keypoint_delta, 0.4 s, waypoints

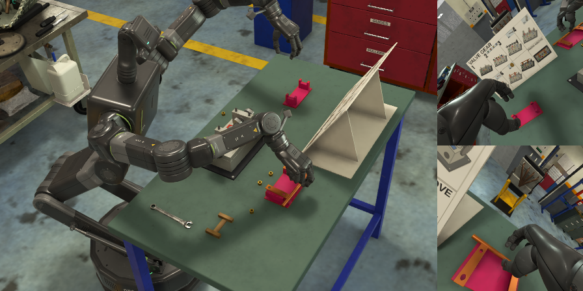R 161 1212 1178, 0 100 0, 84 0 -54, 26, tips 15 26 124, 23 67 126, 6 68 125, -10 40 66, -21 39 60. L 165 1057 1664, 0 100 0, -82 0 58, 46, tips 14 -16 125, 24 -76 125, 6 -77 125, -10 -40 66, -21 -39 59. Camera 2119, -5 67 74, 100 7 0

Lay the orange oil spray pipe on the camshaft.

R499520501500500501498500498t500500501i500501500m500500500r500500501l500500501 L500500500497500502504500497t500500499i500500500m500500500r500500499l500500500
